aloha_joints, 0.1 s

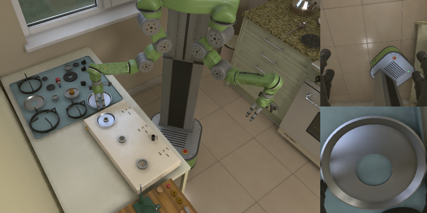R joints 59 -29 56 70 141 119 50, 257 -483 813, 3 0 -100, 86 50 2, 126, tips 19 -85 140, 18 86 139, -18 91 138, -18 -84 141. L joints 65 -34 84 64 61 -150 128, 227 516 956, 0 0 -100, 66 -75 0, 126, tips 18 74 147, 18 -74 147, -18 -74 147, -18 74 147. Torso joints 754. Base. Camera 1433 174 2235, -65 -14 -75, -24 97 3
[1.133, -0.601, 1.459, 1.124, 1.073, -2.617, 2.241, 1.00, 0.018, 0.074, 0.147, 0.018, -0.074, 0.147, -0.018, -0.074, 0.147, -0.018, 0.074, 0.147, 1.036, -0.511, 0.984, 1.225, 2.458, 2.085, 0.874, 1.00, 0.019, -0.085, 0.140, 0.018, 0.086, 0.139, -0.018, 0.091, 0.138, -0.018, -0.084, 0.141, 0.754, 0.000, 0.000, 0.000]

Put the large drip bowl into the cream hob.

[1.131, -0.604, 1.462, 1.124, 1.074, -2.618, 2.245, 1.00, 0.018, 0.074, 0.147, 0.018, -0.074, 0.147, -0.018, -0.074, 0.147, -0.018, 0.074, 0.147, 1.022, -0.504, 0.978, 1.213, 2.437, 2.083, 0.889, 1.00, 0.019, -0.059, 0.149, 0.018, 0.050, 0.150, -0.018, 0.064, 0.147, -0.018, -0.045, 0.151, 0.754, 0.000, 0.000, 0.000]
